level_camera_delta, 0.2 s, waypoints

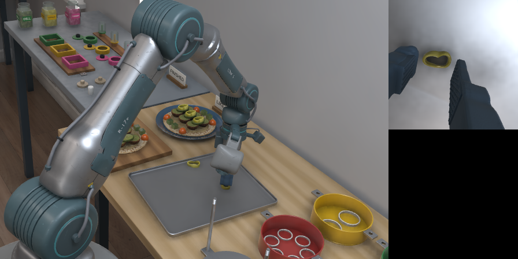R 162 830 1119, -1 99 -10, -9 -10 -99, 42. Base. Camera 868, 5 52 85, 100 -9 0

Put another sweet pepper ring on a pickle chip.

R501513500500499500500 B500500500
